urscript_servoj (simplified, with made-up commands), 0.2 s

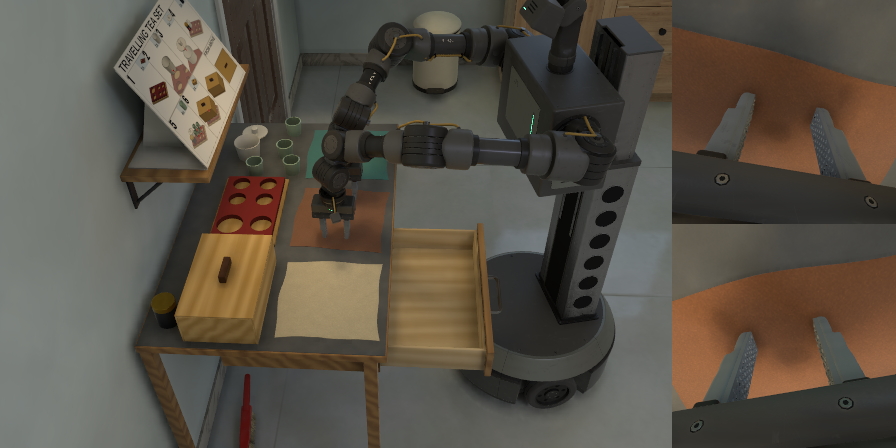R joints 105 -2 -127 69 -59 27 89, 608 -66 779, 0 0 -100, -96 27 0, 50. L joints 101 -4 -129 53 -63 33 45, 653 88 780, 0 0 -100, 96 -27 0, 50. Torso joints 585. Base. Camera 758 1452 2083, -6 -73 -68, -99 13 -6
right: servoj([1.8322, -0.0309, -2.2199, 1.2079, -1.0263, 0.4691, 1.5599])
right: rq_move(139)
left: servoj([1.7691, -0.0730, -2.2555, 0.9165, -1.0970, 0.5713, 0.7833])
left: rq_move(140)
set_torso([0.585])
set_base([0.000, 0.000, 0.0000])

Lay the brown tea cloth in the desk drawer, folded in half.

right: servoj([1.8292, -0.0330, -2.2218, 1.2025, -1.0251, 0.4700, 1.5581])
left: servoj([1.7662, -0.0747, -2.2574, 0.9122, -1.0955, 0.5722, 0.7823])
set_base([0.000, 0.000, -0.0003])
